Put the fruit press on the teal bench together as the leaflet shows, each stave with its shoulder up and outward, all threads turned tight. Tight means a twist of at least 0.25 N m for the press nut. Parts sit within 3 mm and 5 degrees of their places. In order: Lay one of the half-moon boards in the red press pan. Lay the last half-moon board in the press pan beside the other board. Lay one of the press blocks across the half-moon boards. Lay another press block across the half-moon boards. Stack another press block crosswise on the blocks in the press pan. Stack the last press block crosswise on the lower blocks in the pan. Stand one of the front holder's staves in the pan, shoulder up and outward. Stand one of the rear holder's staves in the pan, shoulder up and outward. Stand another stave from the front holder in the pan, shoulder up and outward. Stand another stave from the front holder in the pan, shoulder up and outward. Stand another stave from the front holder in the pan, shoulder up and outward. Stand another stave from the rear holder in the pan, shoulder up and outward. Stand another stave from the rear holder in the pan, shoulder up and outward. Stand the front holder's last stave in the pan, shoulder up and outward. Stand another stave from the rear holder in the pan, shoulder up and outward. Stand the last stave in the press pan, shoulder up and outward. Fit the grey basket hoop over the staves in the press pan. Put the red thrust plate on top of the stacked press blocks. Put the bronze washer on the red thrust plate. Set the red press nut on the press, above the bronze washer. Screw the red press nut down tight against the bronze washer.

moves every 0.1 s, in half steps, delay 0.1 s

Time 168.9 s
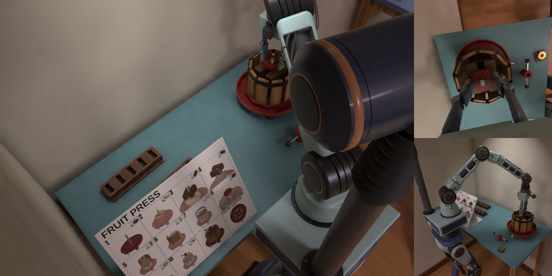C555 R541734496500600500575500434057e533620420

R500512500
hold
hold
R500502500500500500511
hold
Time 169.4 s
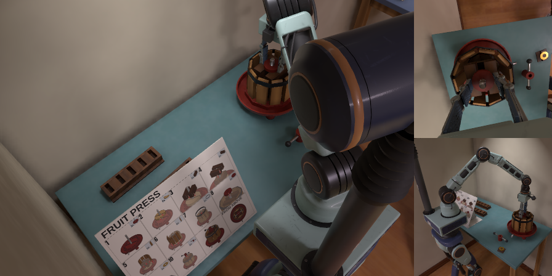C555 R541737496500600500575500434057e533622421

hold
hold
R498496499
R500476500
R504454495
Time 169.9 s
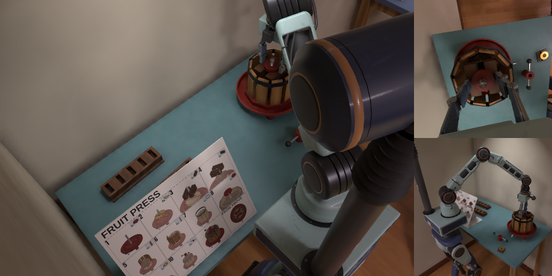C555 R541736496500600500575500434069e533622421

R522438478
R542438458500498500500
R564466438500496500500
R575504425498496499500
R580534422498496499500
